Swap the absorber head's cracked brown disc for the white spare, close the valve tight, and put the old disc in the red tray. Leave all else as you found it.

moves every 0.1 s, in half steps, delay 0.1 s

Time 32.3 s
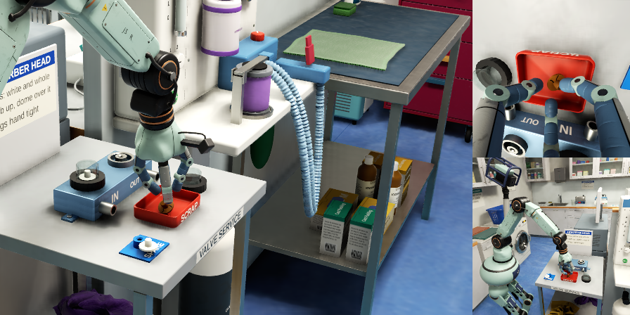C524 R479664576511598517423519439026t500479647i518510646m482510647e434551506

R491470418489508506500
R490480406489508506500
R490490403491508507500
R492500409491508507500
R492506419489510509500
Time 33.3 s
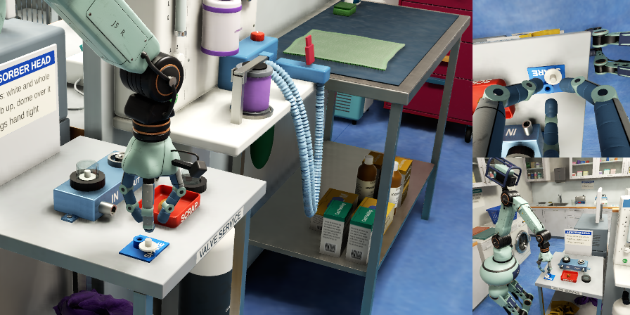C524 R475659539500600501413500450026t500479647i518510646m482510647e430541490

hold
R498510501t500505500i496498500m504498500
R497522502
R495530504i496498500m504498500
R496532501t500504498i496498498m505497498
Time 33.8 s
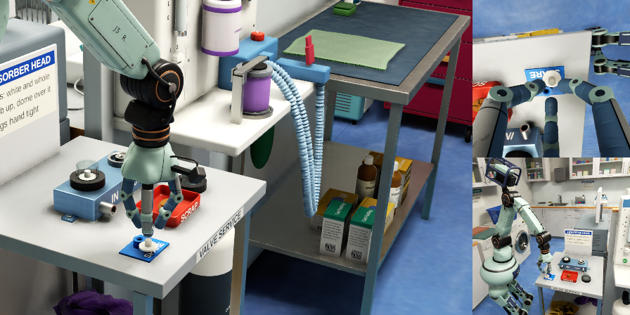C524 R475662539500600500413500450019t500483647i515509646m485509647e430541491

R497528500t500501500i499499500m501499500
R500518500t500504500i497498500m504498500
R500514500
R500512500t500504500i497498500m504498500
R500508500t500499500i501500500m504497500
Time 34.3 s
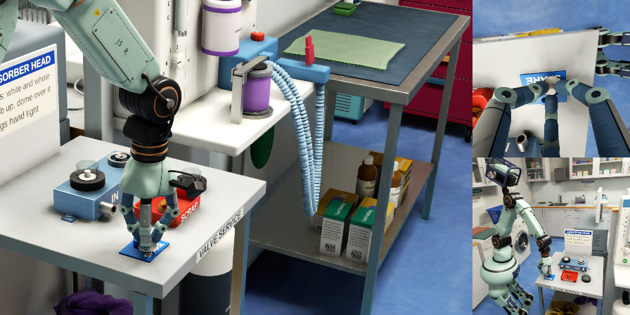C524 R474668539500600500413500450010t500488646i512507646m489506647e433544494

Rt500501499i499499499m501499499
Rt500504498i495497498m505497497
Rt500508497i490495496m508496495
Rt500509496i489494495m510494494
Ri490494495
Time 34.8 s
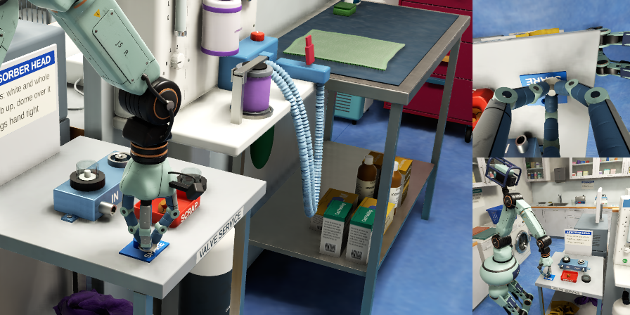C524 R474669539500600500413500450007t500489646i511507646m491506646e433544495

hold
hold
R500494500
R500484500
R500470500t500506497i492495495m508496495
R500460503t500505498i494495497m506497497
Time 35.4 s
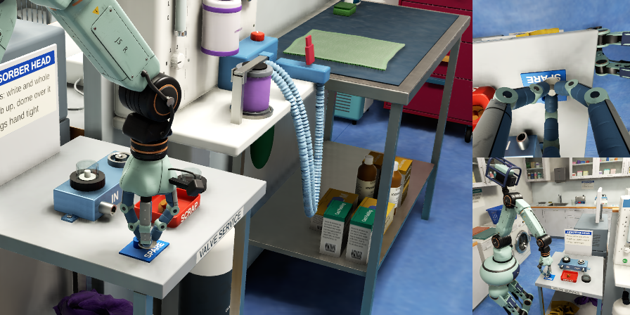C524 R474666539500600500413500450007t500489646i511507646m491506646e432543494

R497452512500498500500
R491448527500496500500m506496497
R484450554500490500500i493496496
R477456577498484501500
R474468592498482501500
